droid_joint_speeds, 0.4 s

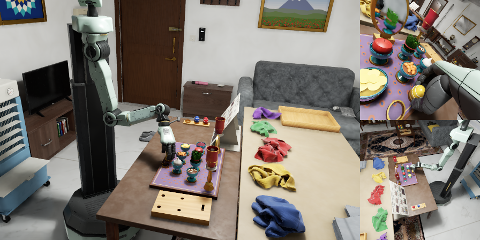R joints -42 7 107 -32 -91 49, 515 257 835, 1 -2 -100, 97 -25 2, 35, tips 20 27 149, 32 81 151, 8 81 150, -13 52 67. Torso joints 645. Base. Camera 1737 -414 1642, -79 47 -39, 50 87 5

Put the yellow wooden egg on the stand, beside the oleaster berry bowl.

[0.00, 0.02, 0.05, 0.00, -0.06, -0.03, 0.54, -0.001, -0.024, -0.002, -0.002, 0.033, -0.002, 0.000, 0.027, 0.000, 0.000, -0.004, 0.014, 0.000, 0.000, 0.000, 0.000]
